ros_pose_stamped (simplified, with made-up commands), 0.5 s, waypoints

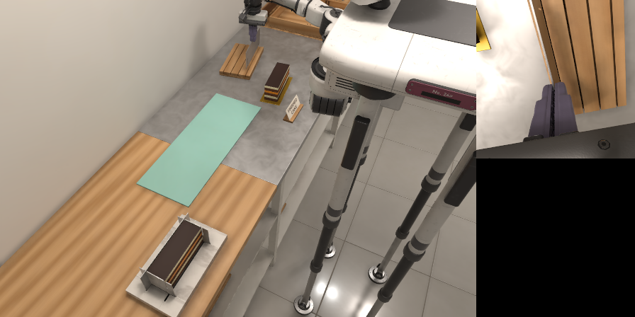R 700 -405 133, 0 0 -100, 98 19 0, 2. Base. Camera 46 905 984, 33 -58 -74, -88 -47 -2
pose: {position: {x: 0.7002, y: -0.4047, z: 0.1330}, orientation: {x: -0.637, y: -0.771, z: 0.002, w: 0.001}}
gripper: {position: 0.0016}
base: {forward: 0.0000, left: 0.0000, turn_left: 0.000}

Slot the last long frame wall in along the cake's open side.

pose: {position: {x: 0.6741, y: -0.3188, z: 0.2148}, orientation: {x: -0.642, y: -0.767, z: 0.002, w: 0.000}}
gripper: {position: 0.0000}
